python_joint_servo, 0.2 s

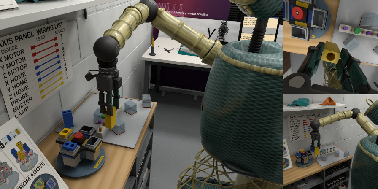R joints 118 7 81 102 -63 -80 97, 560 227 200, -1 -1 -100, -12 -99 1, 40. Torso joints 492. Camera 276 907 653, 20 -86 -48, -97 -24 3
arm.servo_j([2.057, 0.120, 1.418, 1.778, -1.101, -1.403, 1.698])
arm.gripper.move(0.040)
torso.move(0.492)

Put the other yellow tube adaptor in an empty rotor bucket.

arm.servo_j([2.051, 0.023, 1.436, 1.648, -1.095, -1.428, 1.651])
arm.gripper.move(0.032)
